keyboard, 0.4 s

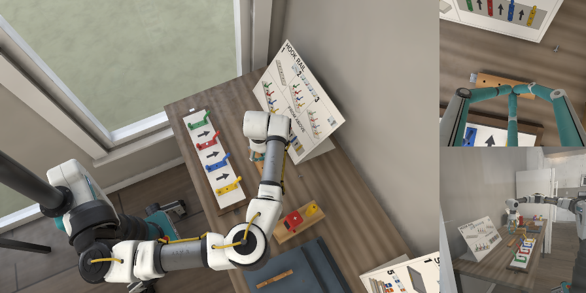R 83 1066 449, 15 99 5, 10 4 -99, 4, tips 0 -9 200, 7 4 200, -7 4 199. Base. Camera 1176, -8 90 42, 100 9 0

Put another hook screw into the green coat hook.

> a76 r13 w56 i8 e19 l6 x4
